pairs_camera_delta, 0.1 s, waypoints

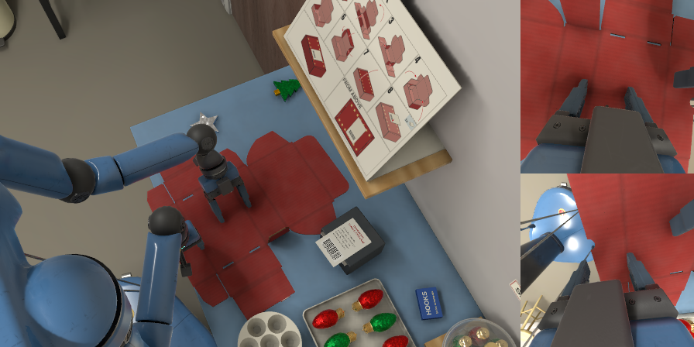R -187 197 1512, 8 40 91, 86 -50 15, 70. L -70 94 1571, 32 79 52, -86 48 -19, 70. Base. Camera 1479, -3 -43 -90

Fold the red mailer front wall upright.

R: position x=+4 y=-1 z=+3 rotation rx=-0.1 ry=-0.2 rz=+0.2 | L: position x=-1 y=+8 z=+11 rotation rx=+0.3 ry=-0.8 rz=-0.4 | base forward=+1 left=+0 turn_left=+0.0
